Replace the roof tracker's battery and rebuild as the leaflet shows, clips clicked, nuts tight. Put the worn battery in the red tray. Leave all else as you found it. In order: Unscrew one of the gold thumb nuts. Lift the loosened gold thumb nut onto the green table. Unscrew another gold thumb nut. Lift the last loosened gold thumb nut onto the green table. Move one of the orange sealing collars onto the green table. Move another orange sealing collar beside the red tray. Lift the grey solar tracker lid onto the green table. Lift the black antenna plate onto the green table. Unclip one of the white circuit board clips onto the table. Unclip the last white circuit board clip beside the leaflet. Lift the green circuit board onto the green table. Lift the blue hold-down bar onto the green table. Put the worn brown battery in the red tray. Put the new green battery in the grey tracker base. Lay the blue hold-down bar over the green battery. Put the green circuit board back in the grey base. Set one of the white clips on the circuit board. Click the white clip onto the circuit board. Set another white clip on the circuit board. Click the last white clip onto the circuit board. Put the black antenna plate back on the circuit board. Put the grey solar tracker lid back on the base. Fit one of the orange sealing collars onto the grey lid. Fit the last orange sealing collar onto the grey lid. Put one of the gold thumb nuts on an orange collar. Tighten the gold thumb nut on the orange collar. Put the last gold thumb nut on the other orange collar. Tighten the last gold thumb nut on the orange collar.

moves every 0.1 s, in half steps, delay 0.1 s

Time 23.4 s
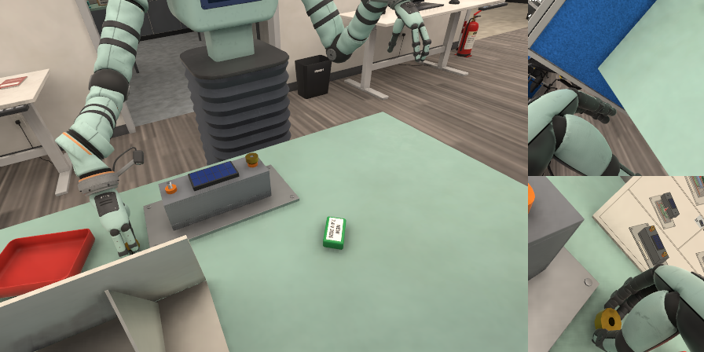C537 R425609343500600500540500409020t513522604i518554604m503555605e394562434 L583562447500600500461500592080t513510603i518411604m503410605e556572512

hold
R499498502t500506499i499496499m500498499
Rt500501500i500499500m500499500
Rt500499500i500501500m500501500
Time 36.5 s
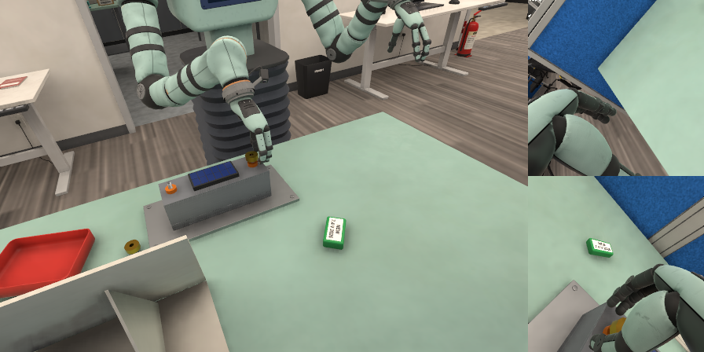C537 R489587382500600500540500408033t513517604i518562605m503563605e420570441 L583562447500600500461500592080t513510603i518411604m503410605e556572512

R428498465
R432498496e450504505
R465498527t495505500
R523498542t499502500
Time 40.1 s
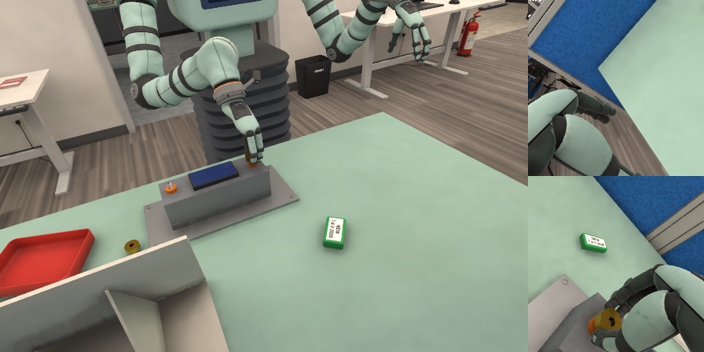C537 R484587380500600500540500408021t513522604i518555605m503556605e416569439 L583562448500600500461500592080t513510603i518411604m503410605e556572512

R497494501500484500500t501513497i499492498m500495499
R497494501500466500500
R497496501500436500500t501514496
R497494501501416498500
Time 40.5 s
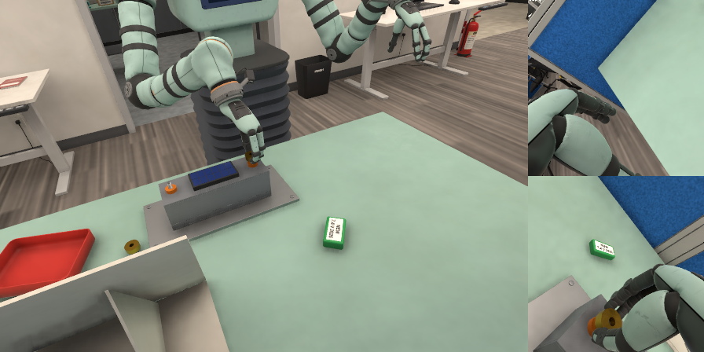C537 R484586381499600500557500418020t513523605i518554605m503555605e413568437 L583562448500600500461500592080t513510603i518411604m503410605e556572512

R496476500501442498500
R500460500t500513496i500492497
R514462498500502500500
R529472497500514500500
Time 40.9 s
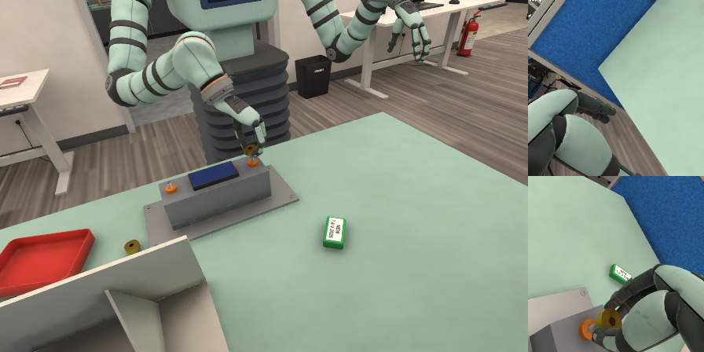C537 R485581380500600500581500441019t514523604i518554605m503555605e407562430 L583562447500600500461500592080t513510603i518411604m503410605e556572512

R548500494501522498500
R565528489501528498500
R574548487500532500500
R578560489498534499500
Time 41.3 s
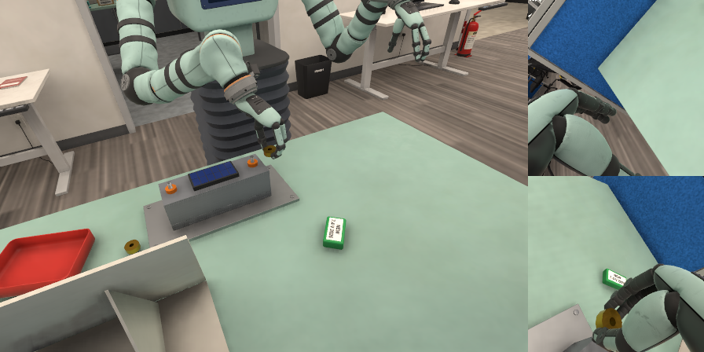C537 R496584378500600501569501427019t513523604i518554605m503555605e417562429 L583562448500600500461500592080t513510603i518411604m503410605e556572512

R575566490498534499500e567484497
R565570491497534501500e557470482
R545568492498530499500e551478493
R525560495498524499500e544490507
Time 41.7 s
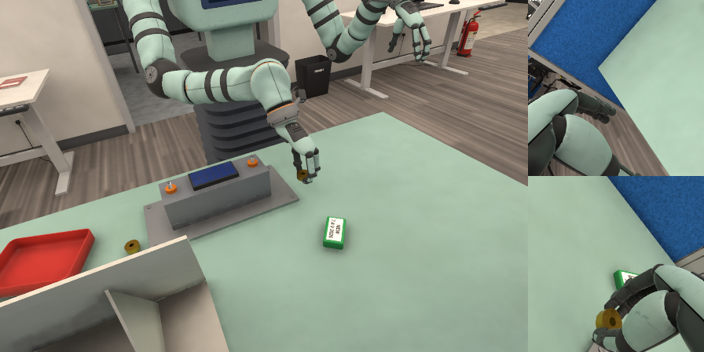C537 R512600375499600501548501412019t513523604i518554605m503555605e433558428 L583562448500600500461500592080t513510603i518411604m503410605e556572512

R512544499496514498500
R502528501
R496512503
hold
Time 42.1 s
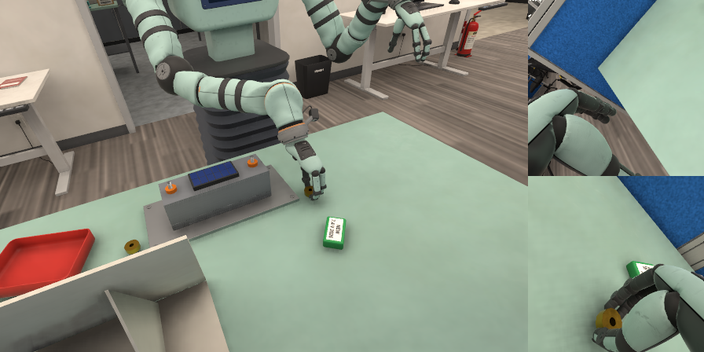C537 R515609375500600500540500408019t513523604i518554605m503555605e439557430 L583562448500600500461500592080t513510603i518411604m503410605e556572513

R497498501i499492498m501495497
hold
Rt500510498i500494499m500496499
Rt500503499i500498499m500499500
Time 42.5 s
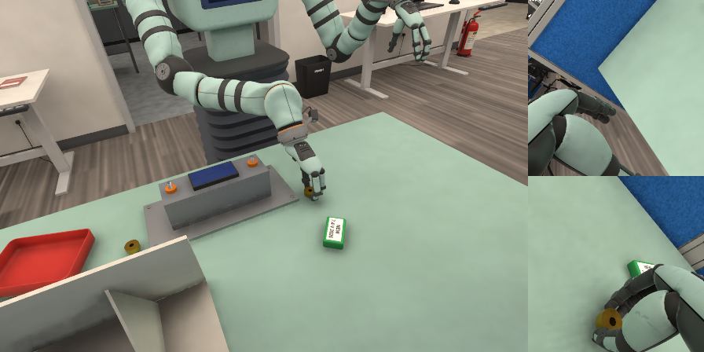C537 R515609375500600500540500408020t513523604i518554605m504555605e439557430 L583562448500600500461500592080t513510603i518411604m503410605e556572513

Rt500499500i500500499m500500501
Rt500499500i500501500m500501500
Rt500499500i500502500m500502500
Rt500498500i500503500m500503500
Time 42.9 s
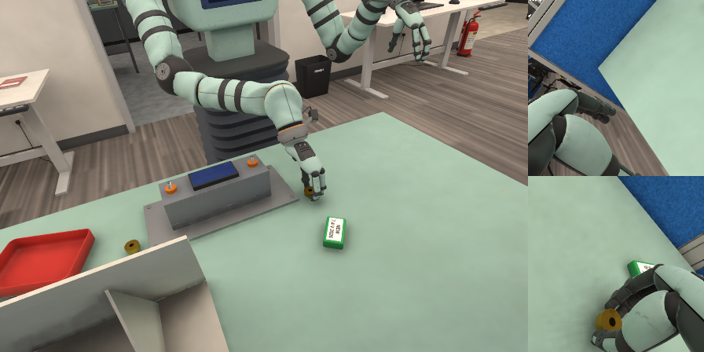C537 R515609375500600500540500408023t513521604i518556605m503557606e439557430 L583562448500600500461500592080t513510603i518411604m503410605e556572512

Rt500495500i500506500m500506500
Rt500493500i500507500m500507500
hold
Ri500503500
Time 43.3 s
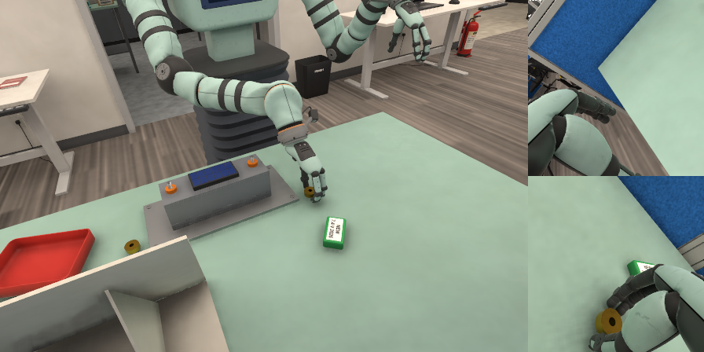C537 R515609375500600500540500408035t513516604i518562605m503563606e439557430 L583562448500600500461500592080t513510603i518411604m503410605e556572512

hold
hold
R497494501
R497480501
R497464501
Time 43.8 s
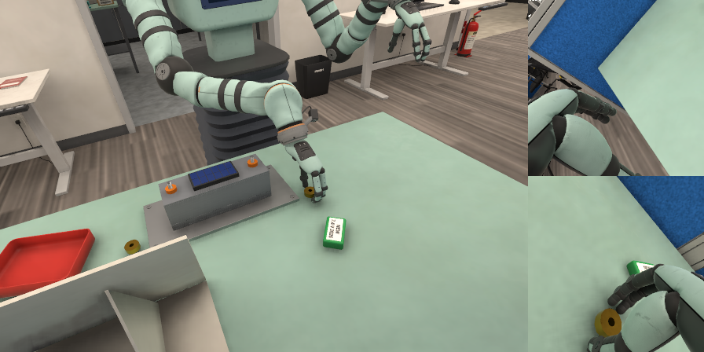C537 R515609375500600500540500408038t513514604i518564605m503565606e439557430 L583562448500600500461500592080t513510603i518411604m503410605e556572512

R497462501
R497470501
R499482502
hold
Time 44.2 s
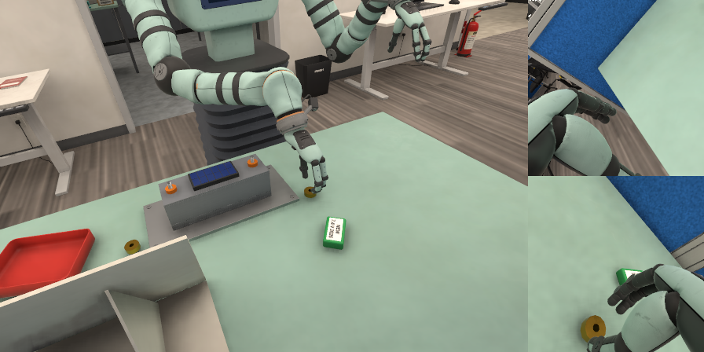C537 R515602375500600500540500408039t513514604i518564605m503565606e438557429 L583562448500600500461500592080t513510603i518411604m503410605e556572512

hold
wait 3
R495496502
hold
hold
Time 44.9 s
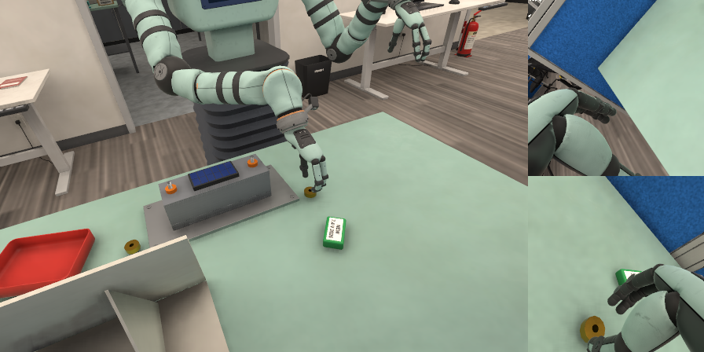C537 R515602375500600500540500408039t513514604i518564605m503565606e438557429 L583562448500600500461500592080t513510603i518411604m503410605e556572512

hold
Ri500502501m500499499
Rt500494501i499508502m500491496
Rt500486501i497516501m501479483
Rt500480499i496520498m502474467
Rt500482498i496516497m501483468
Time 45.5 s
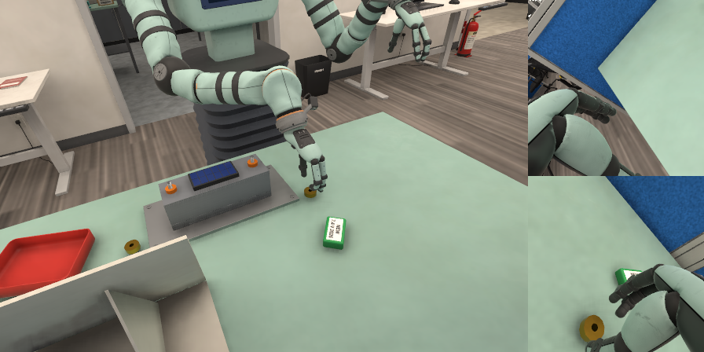C537 R514602375500600500540500408044t513507605i517573607m504554599e438557429 L583562448500600500461500592080t513510603i518411604m503410605e556572512

Rm501493478
Rm500499490
Rm500500494
hold
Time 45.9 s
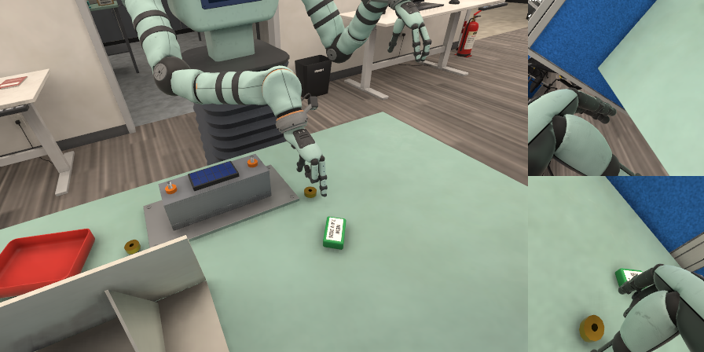C537 R514602375500600500540500408061t513490603i513589604m505537566e438557429 L583562448500600500461500592080t513510603i518411604m503410605e556572512

R492492503t500508501i500495502
R482484504t500511497i500490499
R466472505t500512493i500489496e468504492
R450460510t500512487i500489489e450508492
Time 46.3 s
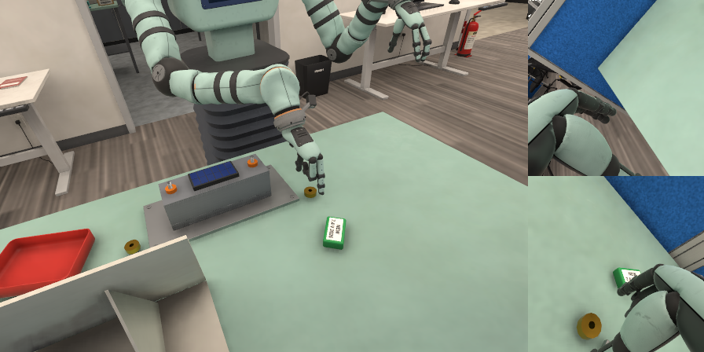C537 R513600375500600500540500408051t513497604i513583605m505537563e436558429 L583562448500600500461500592080t513510603i518411604m503410605e556572512

R437450512t500511489i500489488e445512498
R429446515t500512493i500490491e444514503
R427444514t500505499i500499499
R426448513t500502499i500498499m500500499
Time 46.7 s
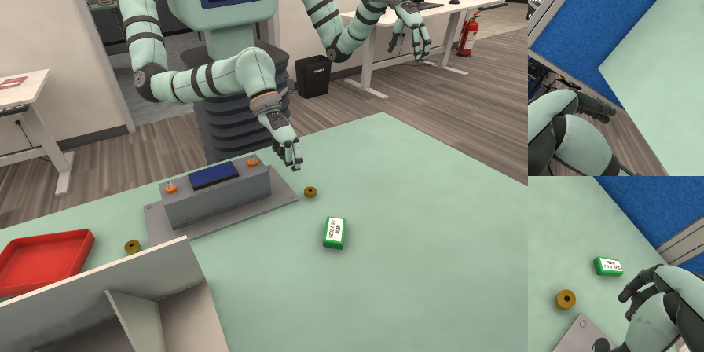C537 R500590377501600499540499409028t513512591i513568592m505537563e423561429 L583562448500600500461500592080t513510603i518411604m503410605e556572513

R430466513t500501499i500497499m500499500
R440492511t500503499i500498498
R459520510i500496500
R482544504t500501500i500498500m500500499
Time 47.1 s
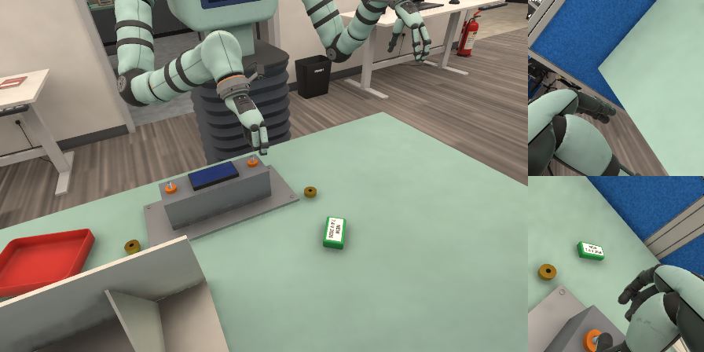C537 R486584380501600499540499409024t513515591i513565591m505536562e412563432 L583562448500600500461500592080t513510603i518411604m503410605e556572513

R495548502t500499500m500501500
R499534502i500499500
R499516502t500502499i500496499m500500499
Rt500499500i500499500m501500500
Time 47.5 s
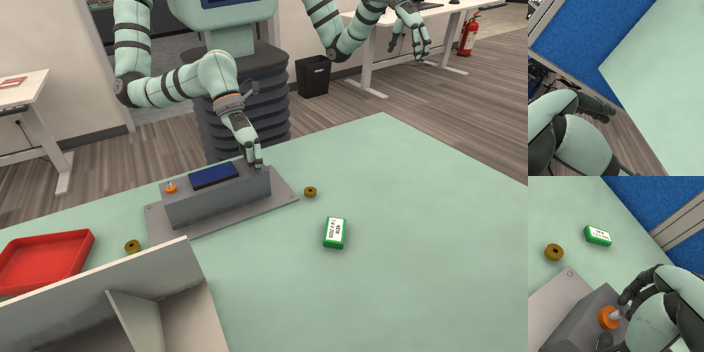C537 R483593380500600500540500408022t513515590i513563591m505537562e409565434 L583562447500600500461500592080t513510603i518411604m503410605e556572512

Rt500502500i500497500m500500499
R499498502t501500501i500501501m500500501
hold
Rt501504500i501495501
Rt501510500i501490501
